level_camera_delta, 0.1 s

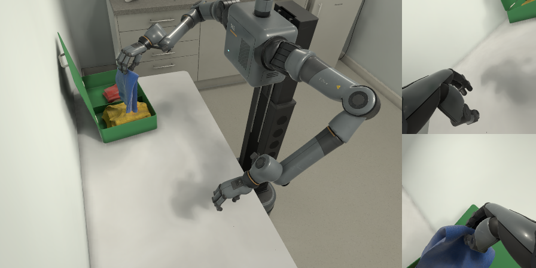R -290 777 1170, -35 86 -36, -60 -51 -61, 7, tips 14 38 122, 25 61 124, 6 62 124, -14 58 121. L 143 971 640, -5 100 -1, 98 5 22, 46, tips 16 -16 123, 26 -78 125, 6 -78 124, -15 -78 121. Base. Camera 1106, 4 70 71, 100 -5 0

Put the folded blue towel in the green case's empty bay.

R478501529499505501493t505512496i499492497m500495498r500499500 L500500500500500500501t500500500i500500500m500500500r500501500 B500500500
